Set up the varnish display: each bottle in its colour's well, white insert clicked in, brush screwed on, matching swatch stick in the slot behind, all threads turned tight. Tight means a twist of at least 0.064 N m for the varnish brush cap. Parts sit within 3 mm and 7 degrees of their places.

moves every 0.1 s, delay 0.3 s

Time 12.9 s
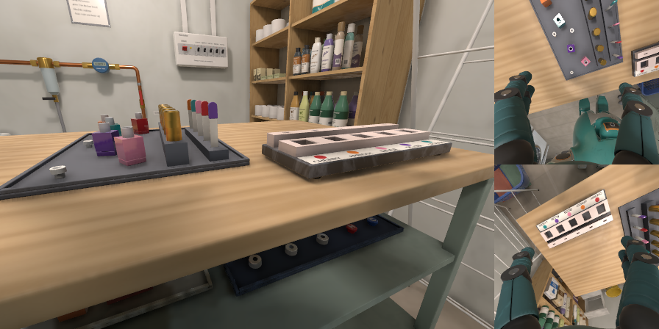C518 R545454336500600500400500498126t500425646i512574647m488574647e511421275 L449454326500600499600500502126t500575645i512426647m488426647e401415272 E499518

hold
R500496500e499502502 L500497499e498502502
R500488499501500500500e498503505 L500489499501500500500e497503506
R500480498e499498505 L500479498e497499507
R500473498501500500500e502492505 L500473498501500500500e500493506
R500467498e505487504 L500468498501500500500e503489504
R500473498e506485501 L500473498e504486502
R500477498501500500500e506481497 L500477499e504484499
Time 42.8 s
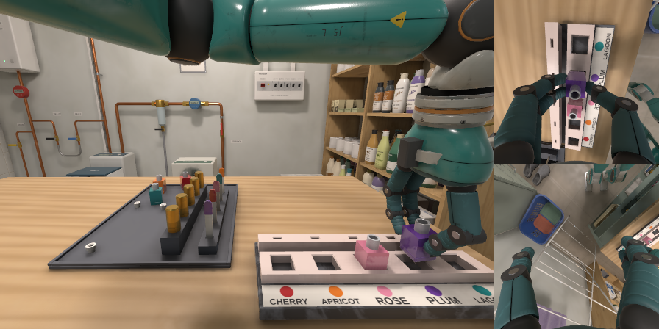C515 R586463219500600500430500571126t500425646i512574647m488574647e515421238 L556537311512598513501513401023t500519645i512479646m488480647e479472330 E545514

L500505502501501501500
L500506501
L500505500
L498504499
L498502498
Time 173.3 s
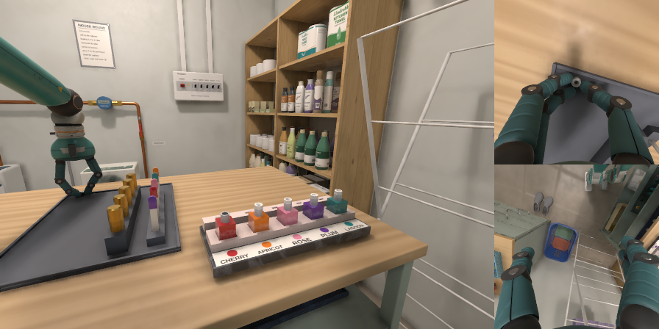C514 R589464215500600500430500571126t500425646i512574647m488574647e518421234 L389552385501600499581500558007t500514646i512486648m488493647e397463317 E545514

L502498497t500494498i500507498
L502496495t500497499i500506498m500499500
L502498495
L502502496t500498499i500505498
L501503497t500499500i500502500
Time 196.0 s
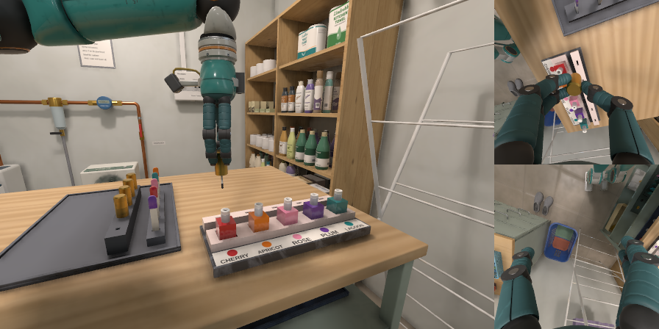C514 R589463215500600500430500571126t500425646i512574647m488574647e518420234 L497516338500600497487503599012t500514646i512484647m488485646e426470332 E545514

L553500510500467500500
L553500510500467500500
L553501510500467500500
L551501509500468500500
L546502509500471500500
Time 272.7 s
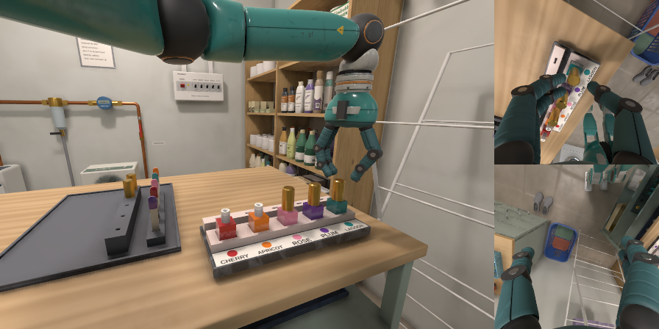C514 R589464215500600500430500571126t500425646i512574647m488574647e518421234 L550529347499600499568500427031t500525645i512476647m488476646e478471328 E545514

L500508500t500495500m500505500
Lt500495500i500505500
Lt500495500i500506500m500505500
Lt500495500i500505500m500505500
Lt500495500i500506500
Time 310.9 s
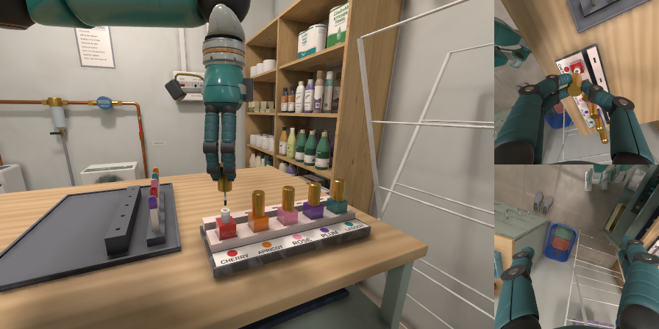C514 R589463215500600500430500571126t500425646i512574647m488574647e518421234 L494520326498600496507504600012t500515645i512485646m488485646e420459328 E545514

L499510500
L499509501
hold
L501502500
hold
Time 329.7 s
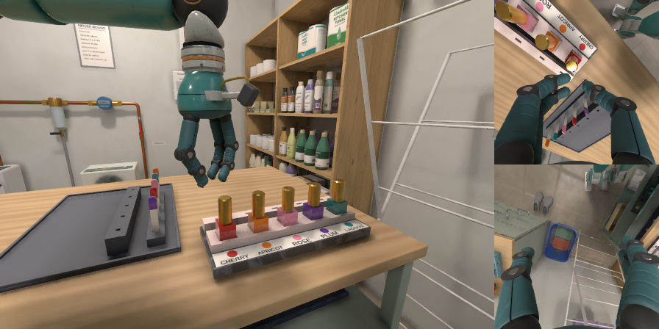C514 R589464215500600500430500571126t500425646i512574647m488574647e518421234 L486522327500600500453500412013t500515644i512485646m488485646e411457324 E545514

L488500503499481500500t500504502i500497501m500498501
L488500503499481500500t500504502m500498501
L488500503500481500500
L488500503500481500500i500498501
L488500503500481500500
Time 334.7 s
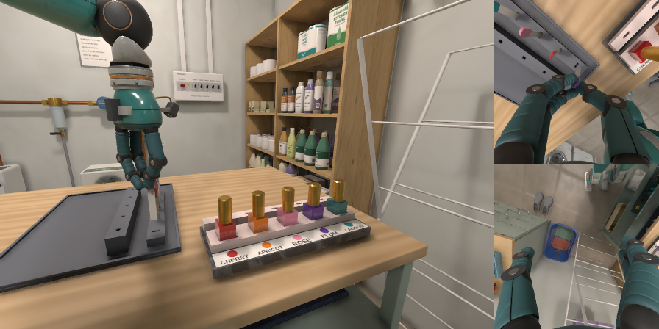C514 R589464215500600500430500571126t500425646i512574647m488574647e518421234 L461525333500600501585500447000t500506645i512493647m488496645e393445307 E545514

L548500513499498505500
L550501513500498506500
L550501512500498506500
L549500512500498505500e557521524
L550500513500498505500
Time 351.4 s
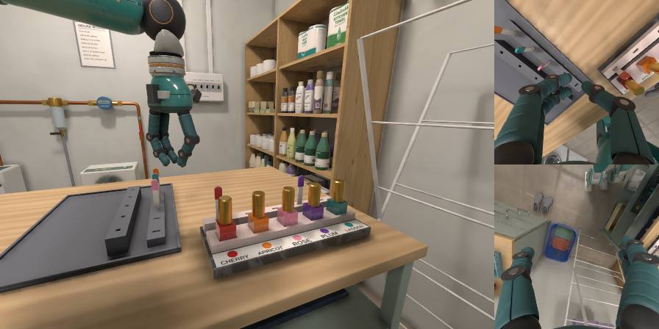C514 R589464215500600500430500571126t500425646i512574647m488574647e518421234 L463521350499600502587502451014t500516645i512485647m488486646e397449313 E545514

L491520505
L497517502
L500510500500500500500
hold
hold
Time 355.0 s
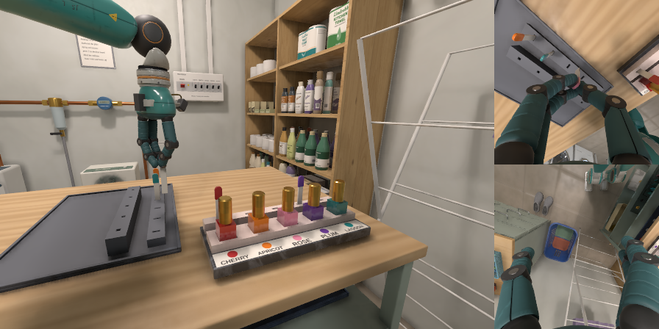C514 R589464215500600500430500571126t500425646i512574647m488574647e518421234 L465524355495600498586504450000t500506645i512493646m488496645e401453318 E545514

L553500493499497506500
L553500493499498505500
L554500493500498505500
L553501493500497506500e560508509
L553501493500497506500
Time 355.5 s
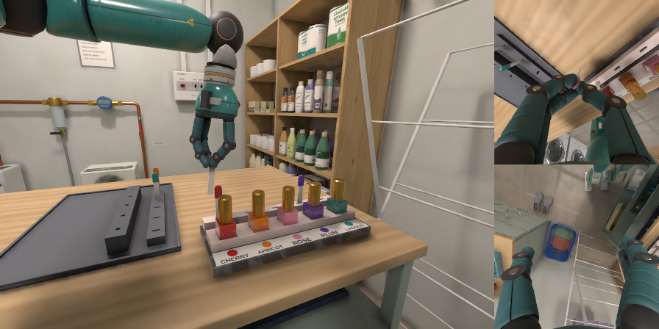C514 R589463215500600500430500571126t500425646i512574647m488574647e518421234 L490522352485599497587512453000t500506645i512493646m488496645e427463331 E545514

L551500494500498506500
L546503494500499505500e556502495
L531508496500499503500e537498494
L515511498e518500496
L504509499e506502499
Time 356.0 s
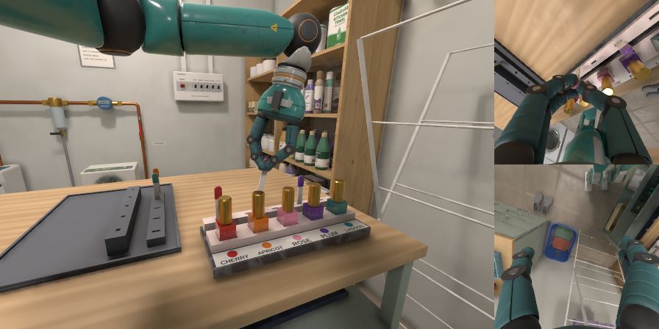C514 R589464215500600500430500571126t500425646i512574647m488574647e518421234 L517523348474596495587521456000t500506645i512493646m488496645e459467333 E545514

L501504500500500500500
hold
hold
L500501501
L500502501500501499500
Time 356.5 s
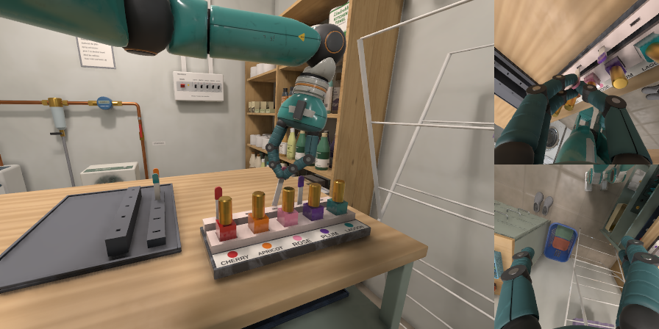C514 R589464215500600500430500571126t500425646i512574647m488574647e518421234 L521527348473596495587522457000t500506645i512493646m488496645e465467331 E545514

L500504501
L500504500
L501504500
L502503501
L501502501501500498500
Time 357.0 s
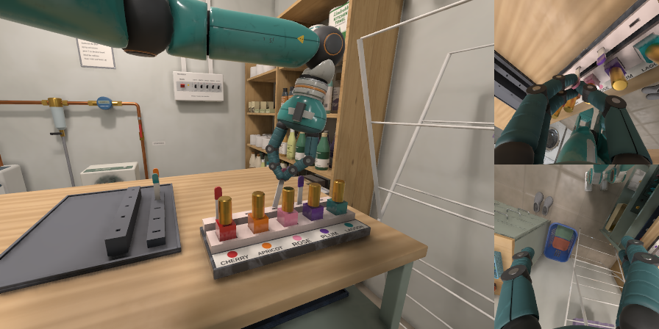C514 R589464215500600500430500571126t500425646i512574647m488574647e518421234 L521528348474596495587522456000t500506645i512493646m488496645e464467332 E545514

L499501500502500496500
L496501499503500494500
L494501498503500492500
L496500498502500494500
hold
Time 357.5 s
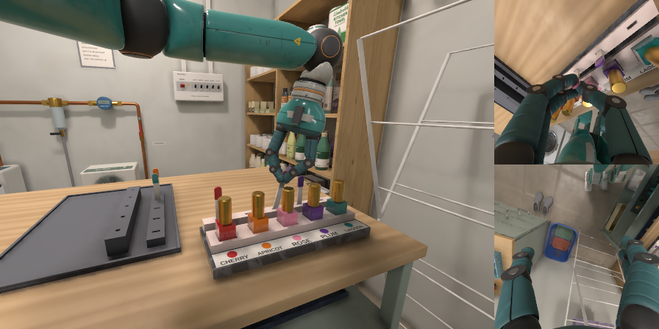C514 R589464215500600500430500571126t500425646i512574647m488574647e518421234 L521529348479598498588518457000t500506645i512493646m488496645e461468332 E545514

hold
L500500500
L499500500
L496501499501500495500
L493503497503500491500
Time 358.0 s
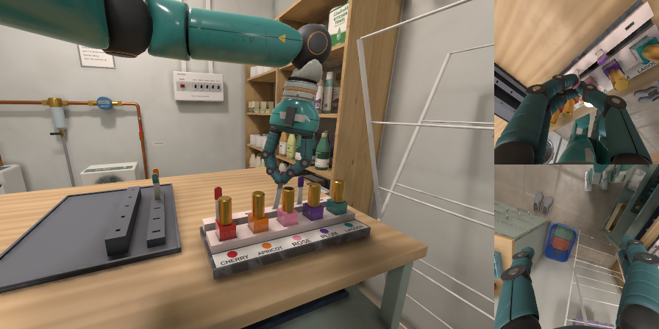C514 R589464215500600500430500571126t500425646i512574647m488574647e518421234 L520529348484599499589514457000t500506645i512493646m488496645e456467333 E545514

L491503497504500490500t500495498i500508497
L492504497503500491500
L496507498
L498509499501500498500
L500506500
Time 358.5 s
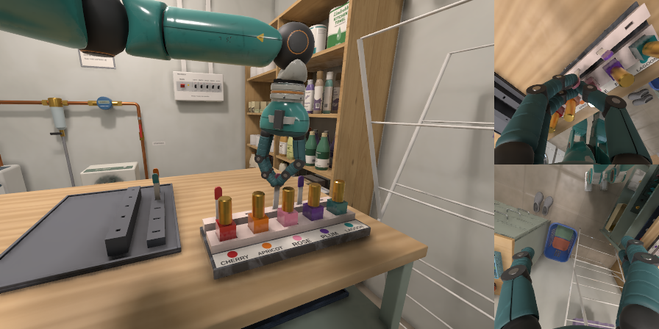C514 R589464215500600500430500571126t500425646i512574647m488574647e518421234 L517531347497600504590504458000t500506645i512493647m488496645e445467334 E545514

hold
hold
hold
Lt500496498i500506498
Lt500499500i500502500m500501500
Lt500501500i500499500m500499500
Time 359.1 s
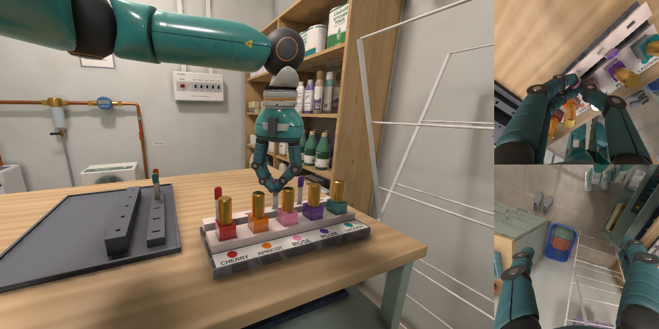C514 R589464215500600500430500571126t500425646i512574647m488574647e518421234 L517533346499600505591503458000t500506645i512494647m488496645e443468334 E545514

Lt500502500i500498500m500498500
Lt500503500i500497500m500496500
Lt500504500i500496500m500495500
Lt500508500i500493500m500492501
Lm500493501
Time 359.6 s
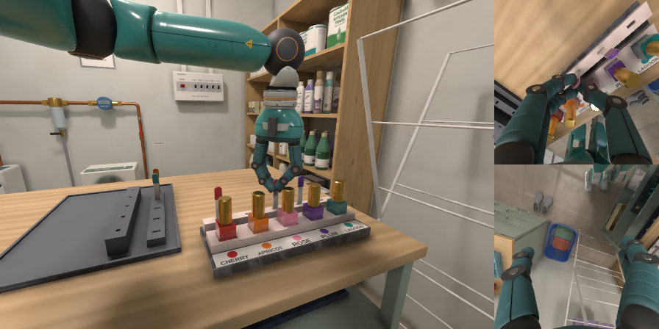C514 R589464215500600500430500571126t500425646i512574647m488574647e518421234 L517533346499600505591503458000t500509646i512491647m488494645e443468334 E545514

Lm500494501
hold
Li500500499
hold
hold
L500490500
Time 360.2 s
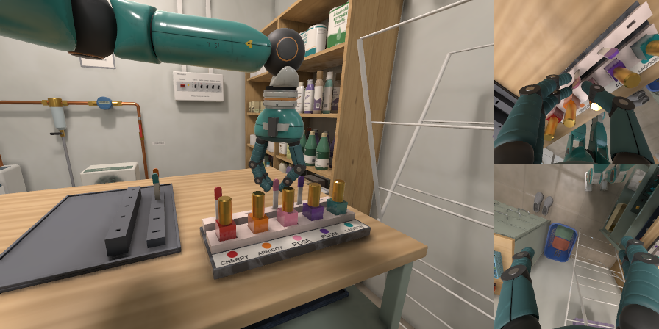C514 R589464215500600500430500571126t500425646i512574647m488574647e518421234 L517533346499600505591503458014t500516646i512485646m488485647e443468334 E545514

L498478501
L489471504
L478472507499501500500
L465481511
L455492514499502500500
L451499516499502500500
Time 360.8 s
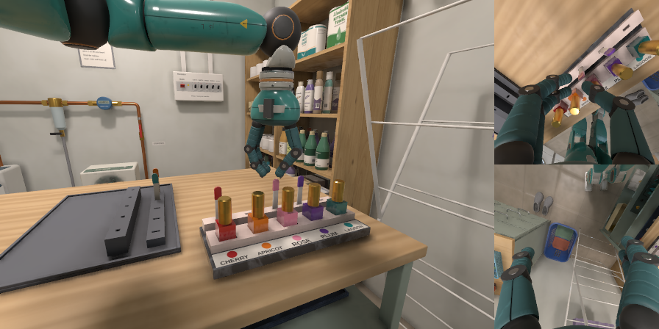C514 R589464215500600500430500571126t500425646i512574647m488574647e518421234 L511521348499600504590503457014t500516646i512485646m488485647e439463333 E545514

L451500516498502500500
L450500516498502500500
L450500516499503500500
L450499516499503500500
L450499516499502500500
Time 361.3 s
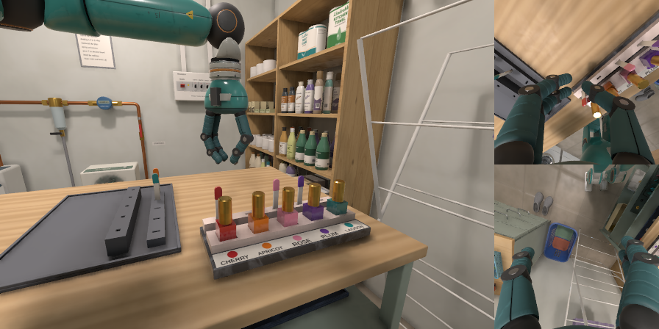C514 R589464215500600500430500571126t500425646i512574647m488574647e518421234 L487521356500600502589501454014t500516646i512485646m488485647e418458327 E545514

L450500516499502500500
L451500515499502500500
L452501515499502500500
L455505514499502500500
L467513511
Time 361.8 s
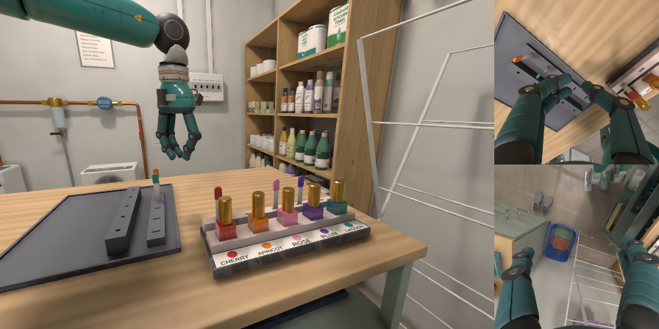C514 R589464215500600500430500571126t500425646i512574647m488574647e518421234 L461521365501600500587499450014t500516646i512485646m488485647e402453318 E545514

L481519506500501501500
L492520503
L497516501
L500509500500500500500
hold
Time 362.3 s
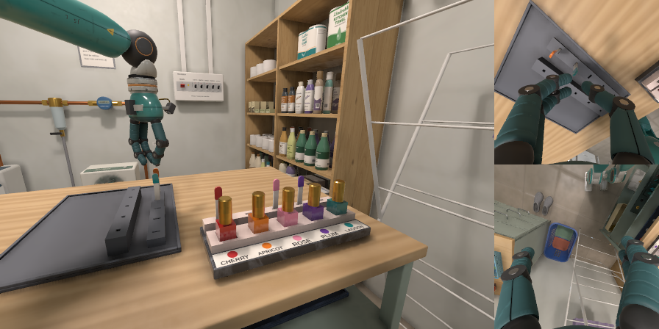C514 R589464215500600500430500571126t500425646i512574647m488574647e518421234 L446528370501600499585499448014t500516646i512485646m488485647e398452315 E545514

hold
hold
L500508500
L500516500
L500518500
L500515500
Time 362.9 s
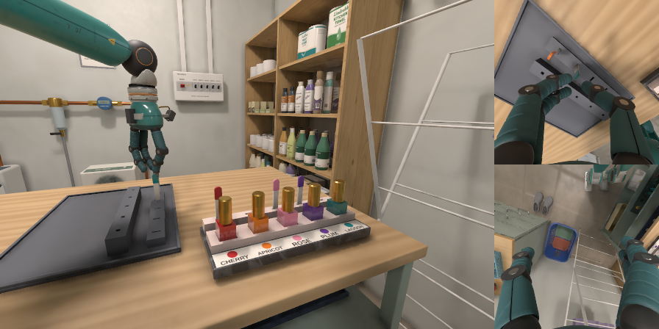C514 R589464215500600500430500571126t500425646i512574647m488574647e518421234 L446531369501600499585499448014t500516646i512485646m488485647e398453315 E545514

L500509500
hold
hold
Lt500496500i500503500m500504500
Lt500495500i500504500m500505500
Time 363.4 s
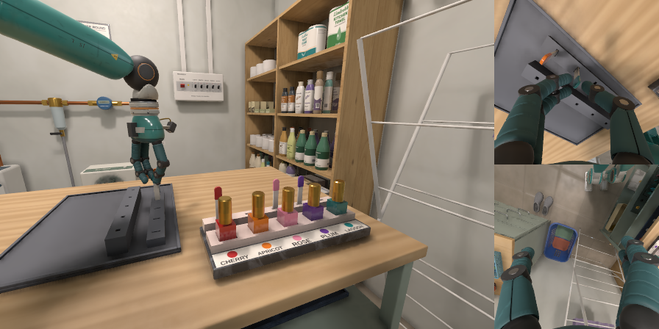C514 R589464215500600500430500571126t500425646i512574647m488574647e518421234 L446537369500600499585499448014t500516646i512485646m488485647e399455316 E545514

Lt500495500m500505500
Lt500495500i500504500m500505500
Lt500495500i500504500m500505500
Lt500495500i500504500m500505500
L500499500t500496500i500504500m500504500
L500494500i500505500
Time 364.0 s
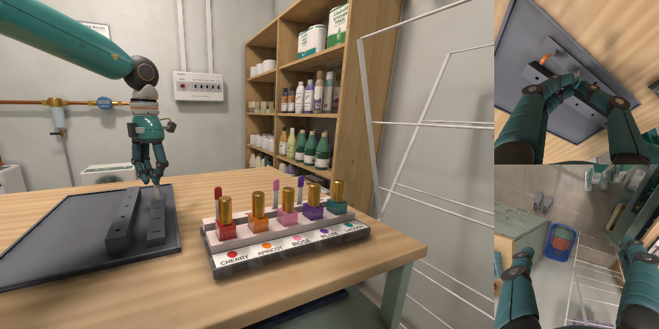C514 R589464215500600500430500571126t500425646i512574647m488574647e518421234 L446537369501600499585499448000t500508646i512491646m488492647e399455316 E545514

L500489500t500497498i500502499m500502499
L500484500t500494497i500504498m500503498
L500482500t500493496i500504497m500504497
L500484500t500493497i500506497m500504498
L500486500
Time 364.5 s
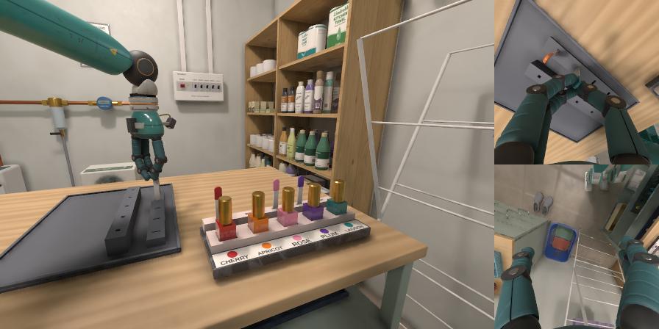C514 R589464215500600500430500571126t500425646i512574647m488574647e518421234 L446533370501600499585499448000t500506645i512492647m488496646e398453316 E545514

L500492500
hold
hold
L505490499
L512481498501499499500
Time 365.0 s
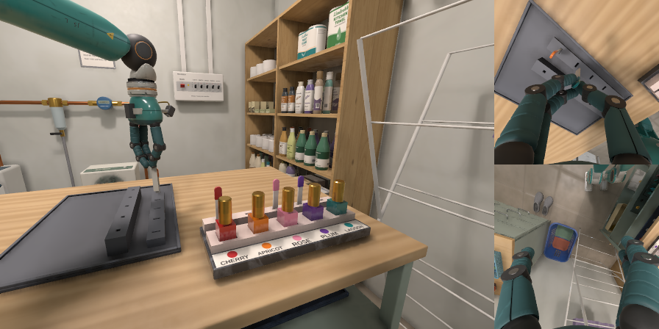C514 R589464215500600500430500571126t500425646i512574647m488574647e518421234 L446527370501600499585499448000t500505645i512492646m488496645e398452315 E545514

L529484496502499498500
L544494493502498497500
L554499492502498496500e519507515
L555500493503498496500
L555499492503498496500
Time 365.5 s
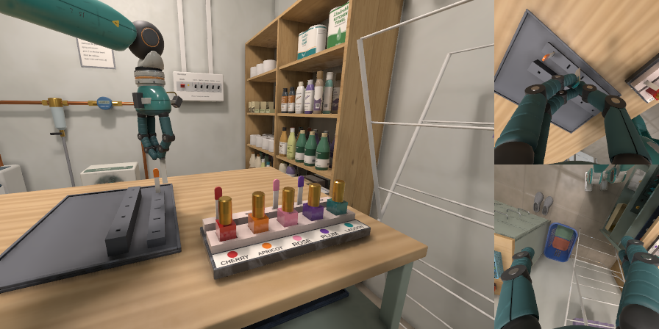C514 R589464215500600500430500571126t500425646i512574647m488574647e518421234 L457522368503600501586498449000t500505645i512492646m488496645e401453317 E545514

L554500491502498496500
L554500492502498496500
L554500492503498496500
L555500492503498496500
L555500492503499496500
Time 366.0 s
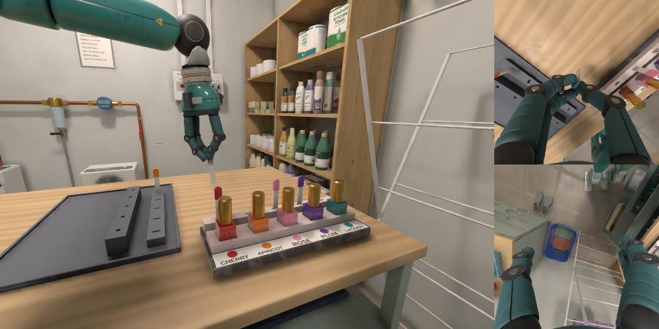C514 R589464215500600500430500571126t500425646i512574647m488574647e518421234 L489521363510599506588494453000t500505645i512492646m488496645e414458326 E545514

L554500492503499496500e537506511
L554500491502498495500e538505509
L554500492502498495500e540506507
L553499492503498496500
L550503492503498496500
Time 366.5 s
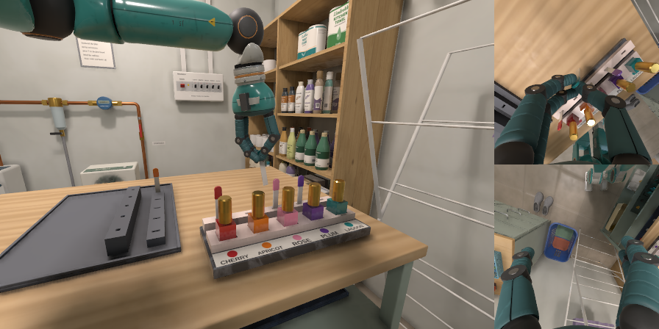C514 R589464215500600500430500571126t500425646i512574647m488574647e518421234 L519521358517598511589490455000t500505645i512492646m488496645e434462333 E545514

L545507493502498497500
L529512496501499498500
L514515498501500498500
L503512499
hold
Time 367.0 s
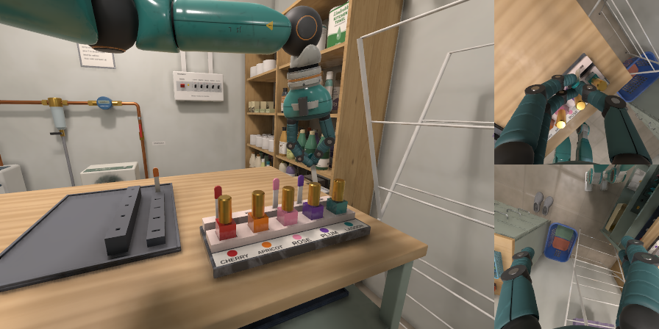C514 R589464215500600500430500571126t500425646i512574647m488574647e518421234 L540523355521597515590487457000t500505645i512492646m488496645e454466334 E545514

hold
hold
L499503501
L499505501501500501500
L499506501
L500505500
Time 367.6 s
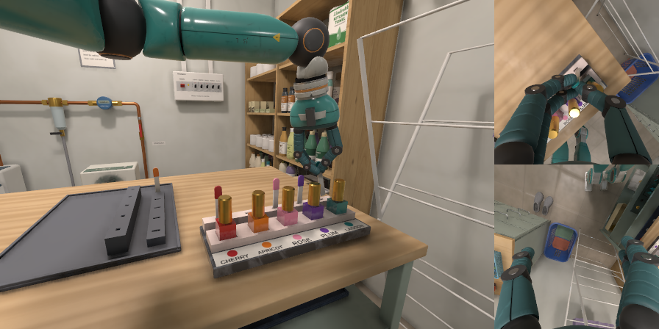C514 R589464215500600500430500571126t500425646i512574647m488574647e518421234 L541527355522596515589486457000t500505645i512492646m488496645e454468334 E545514

L499504499
L498502499
L498501500499500501500
L500501501499500503500
L504501501498500507500
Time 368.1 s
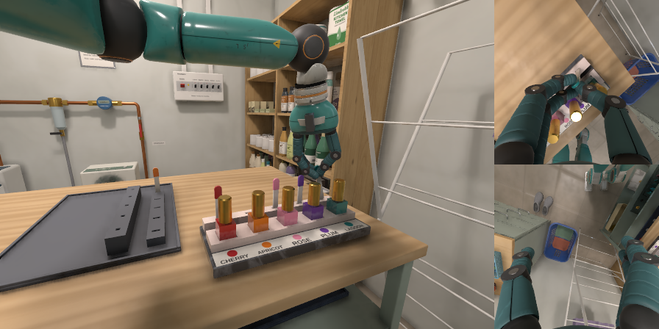C514 R589464215500600500430500571126t500425646i512574647m488574647e518421234 L540529355521596516589487457000t500505645i512492646m488496645e454469334 E545514

L506501501497500509500t500495498i500507497
L505500501
L502500501499500502500
hold
hold
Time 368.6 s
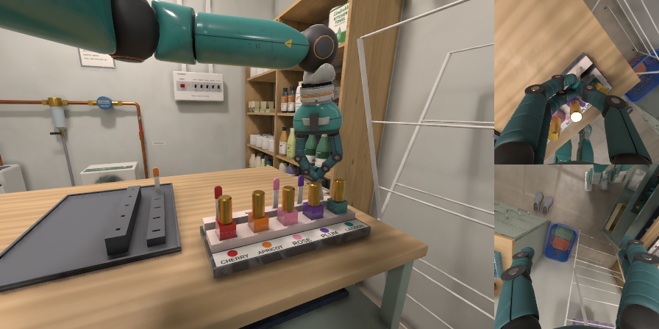C514 R589464215500600500430500571126t500425646i512574647m488574647e518421234 L542530355512598513590495457000t500505645i512492646m488497645e461469333 E545514

L506502503498500507500
L511504504495500513500
L511508502496500511500
L505510501498500506500
L500506501
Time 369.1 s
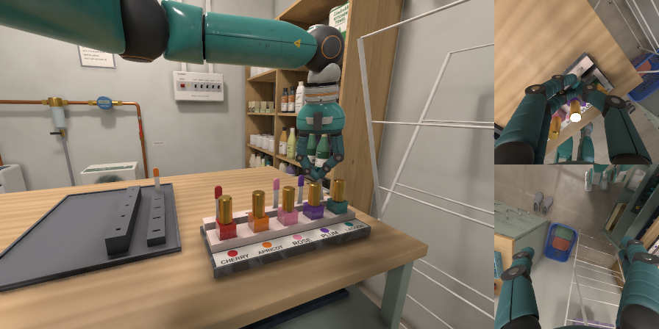C514 R589464215500600500430500571126t500425646i512574647m488574647e518421234 L544530357502600509590502457000t500505645i512492646m488497645e471469330 E545514

hold
L500501500
hold
hold
hold
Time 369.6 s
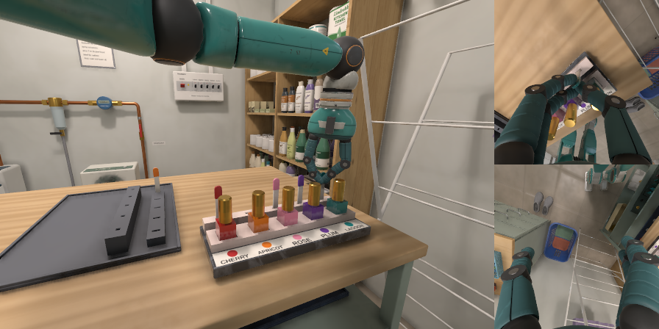C514 R589464215500600500430500571126t500425646i512574647m488574647e518421234 L545533357497600507590506457000t500505645i512493646m488497645e476471329 E545514

Lt500498499i500503499m500502499
Lt500499500i500501500m500501500
Lt500502500i500498500m500498500
Lt500503500i500497500m500497500
Lt500504500i500496500m500496500
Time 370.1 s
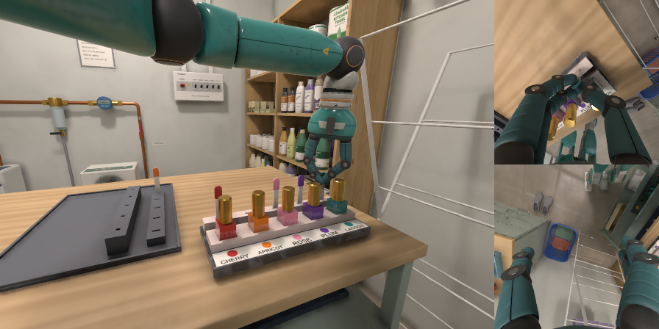C514 R589464215500600500430500571126t500425646i512574647m488574647e518421234 L545533357497600507590506457000t500506645i512492646m488496646e476471329 E545514

Lt500509500i500492500m500492500
Lm500492501
Li500497500m500493501
hold
hold
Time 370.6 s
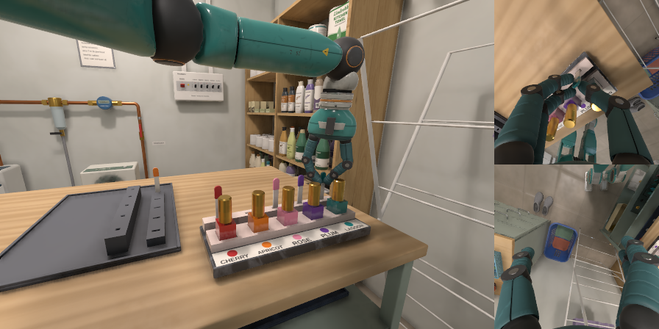C514 R589464215500600500430500571126t500425646i512574647m488574647e518421234 L545533357497600507590506457009t500514645i512485646m488489646e476471329 E545514

hold
hold
hold
L499489501
L496478501
L485473504
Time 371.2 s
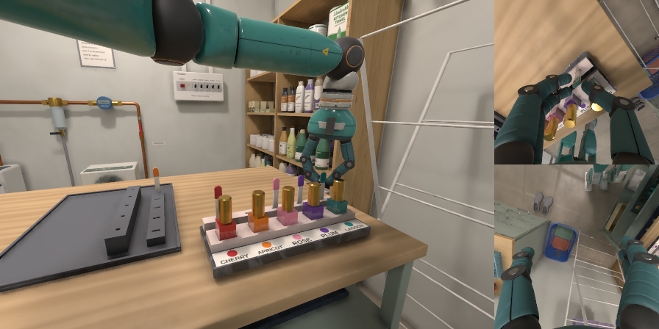C514 R589464215500600500430500571126t500425646i512574647m488574647e518421234 L545533357497600507590506457013t500516645i512485646m488486646e476471329 E545514

L471478507499501500500
L459486510
L451495511498501500500
L447500512498502500500
L447500513
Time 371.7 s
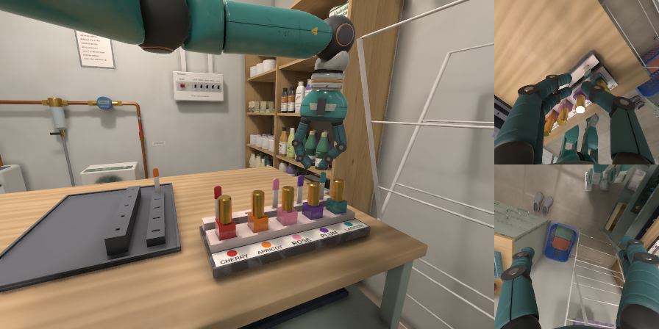C514 R589464215500600500430500571126t500425646i512574647m488574647e518421234 L534522360497600507590505456013t500516645i512485646m488486646e464465332 E545514

L448500512498501500500
L448500512498502500500
L448500512
L448500512499501500500
L448500513498501500500
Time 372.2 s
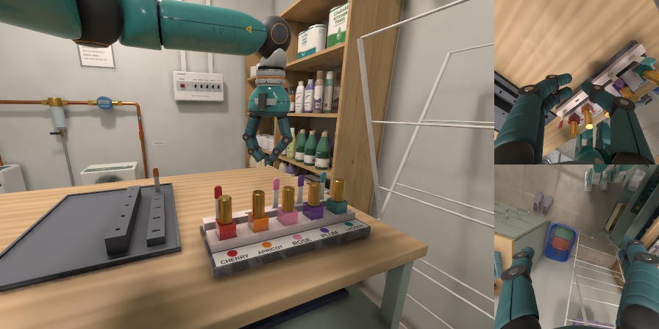C514 R589464215500600500430500571126t500425646i512574647m488574647e518421234 L508522366498600504589504454013t500516645i512485646m488486646e438463333 E545514

L448500513498502500500
L448500512499502500500
L447499512499502499500
L448499512
L447500512499501500500
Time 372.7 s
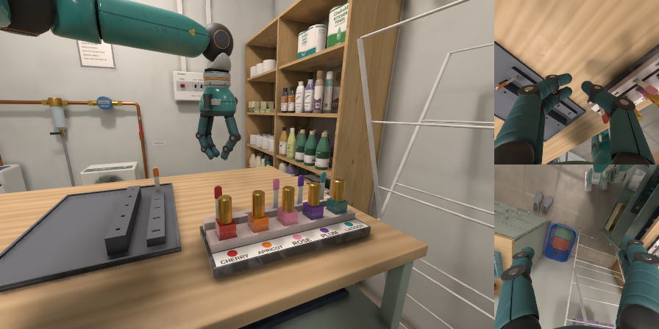C514 R589464215500600500430500571126t500425646i512574647m488574647e518421234 L478522373499600502587502451013t500516645i512485646m488486646e418460328 E545514

L448500512498502500500
L449501512
L458507510499501500500
L469514507
L482517504
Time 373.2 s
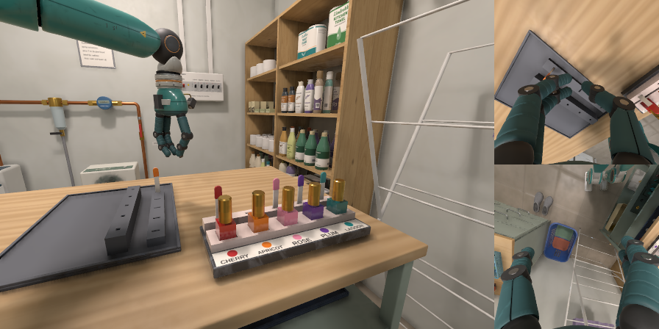C514 R589464215500600500430500571126t500425646i512574647m488574647e518421234 L453522379501600500586499449013t500516645i512485646m488486646e405455321 E545514

L493516502
L499510501
L501504500
hold
hold
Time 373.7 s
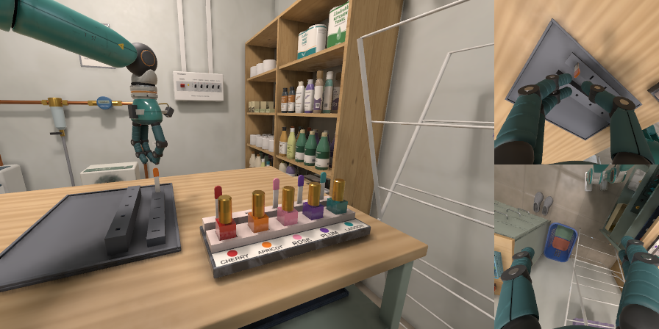C514 R589464215500600500430500571126t500425646i512574647m488574647e518421234 L441529382501600499586499448013t500516645i512485646m488486646e403456319 E545514

L501508500500501500500
L501516500501501501500
L501518500
L500514499500500500500
L500508499
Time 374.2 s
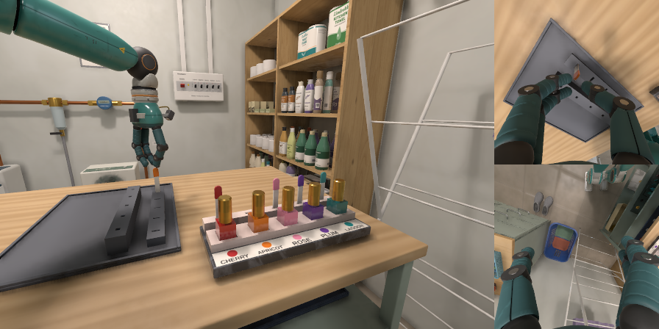C514 R589464215500600500430500571126t500425646i512574647m488574647e518421234 L442532382501600499585499448013t500516645i512485646m488486646e403457320 E545514

hold
hold
Lt500496500i500503500m500504500
Li500504500m500505500
Lt500495500
Lt500495500i500504500m500505500
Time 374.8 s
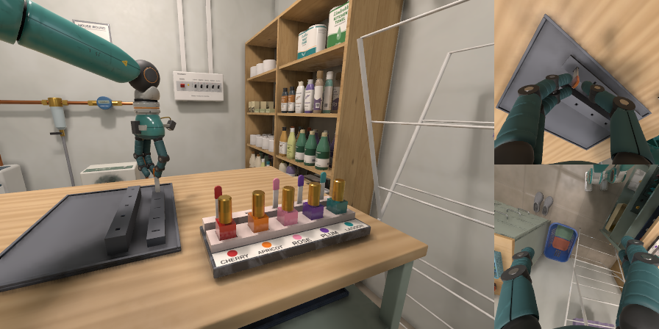C514 R589464215500600500430500571126t500425646i512574647m488574647e518421234 L442537381500600499585500448012t500515645i512485646m488486647e403458320 E545514

Lt500496500i500504500m500505500
Lt500495500i500504500m500505500
L500499500t500496500i500504500m500504500
L500494500i500504500
L500488500t500499499i500501499
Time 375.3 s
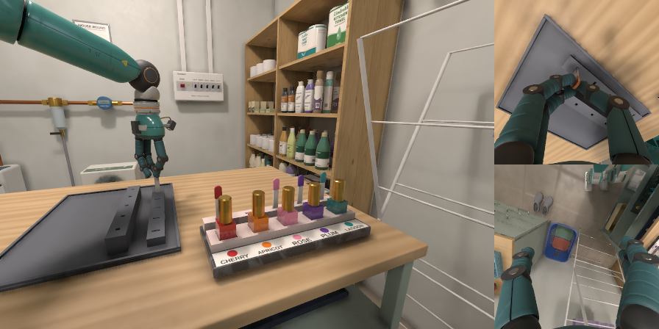C514 R589464215500600500430500571126t500425646i512574647m488574647e518421234 L442537381500600499585500448000t500508645i512491646m488493647e403458320 E545514

L500484500t500496497i500503498m500503498
L500483500t500493496i500505497m500505497
L500483500t500494497
L500486500t500495498
L500492500m500503499
